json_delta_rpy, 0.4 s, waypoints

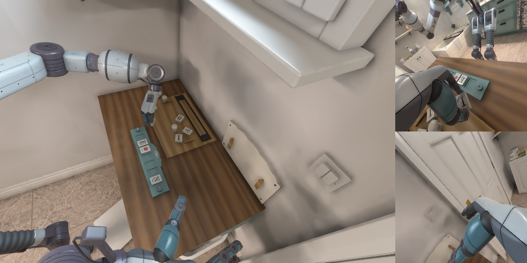R 680 -274 423, 80 46 -40, 46 -88 -10, 119, tips 21 -14 152, 30 130 154, 6 130 155. L 704 370 76, 0 0 -100, 53 85 0, 27, tips 22 -25 153, 22 -90 155, 9 -55 79. Base. Camera 590 -336 855, 32 54 -78, 91 -42 9

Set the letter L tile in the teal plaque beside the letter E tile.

{"right": {"position": {"x": 0.0, "y": -0.1, "z": 0.3}, "thumb": {"thumb_x": 0.0, "thumb_y": 0.1, "thumb_z": 0.0}}, "left": {"position": {"x": -37.5, "y": -22.5, "z": -1.6}, "rotation": {"roll": 0.1, "pitch": 0.5, "yaw": -33.2}, "grip": 0.10, "thumb": {"thumb_x": 0.9, "thumb_y": -13.9, "thumb_z": -2.7}, "index": {"index_x": 1.9, "index_y": 14.3, "index_z": -2.4}, "middle": {"middle_x": 0.0, "middle_y": 0.0, "middle_z": -0.1}}, "base": {"forward": -0.1, "left": 0.0, "turn_left": 0.0}}
